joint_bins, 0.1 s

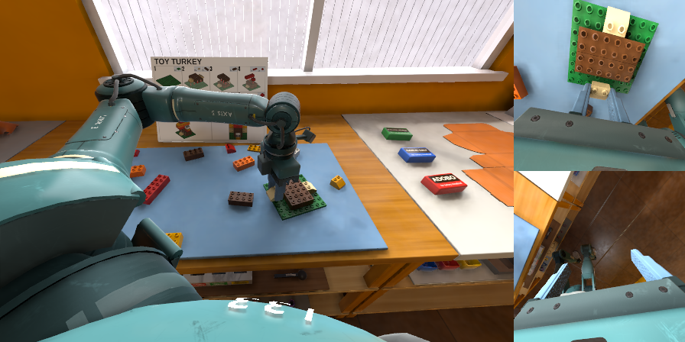R joints -9 130 33 103 -47 98 -149, 359 -319 300, 0 0 -100, 0 -100 0, 110. L joints 93 57 -92 119 -89 90 30, 393 222 50, 0 0 -100, -53 -85 0, 30. Torso joints 258. Base. Head 38 41. Camera 96 52 414, 59 46 -66, 61 -79 0

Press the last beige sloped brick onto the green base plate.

128 128 128 128 128 128 128 255 126 128 128 127 126 125 128 1 128 128 128 128 128 128
